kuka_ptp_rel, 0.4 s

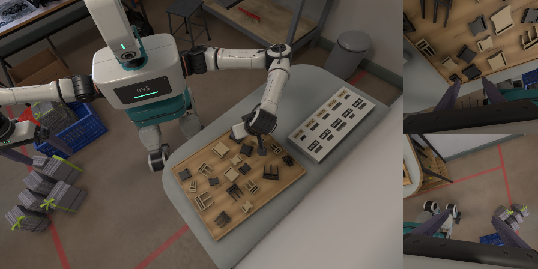R joints 154 66 -116 106 -56 115 -138, 330 -350 232, 0 0 -100, 0 -100 0, 128. L joints 110 62 -100 98 -61 114 47, 344 333 83, -44 -5 -90, 10 -99 0, 65. Torso joints 175. Base. Camera 746 157 833, -50 2 -87, 23 97 -11

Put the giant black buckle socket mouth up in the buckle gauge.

R: PTP_REL {A1 -0.03, A2 -0.01, A3 -0.01, A4 0.06, A5 -0.01, A6 -0.06, A7 0.04}
L: PTP_REL {A1 2.39, A2 1.64, A3 -5.18, A4 -0.79, A5 1.84, A6 -3.51, A7 4.30}
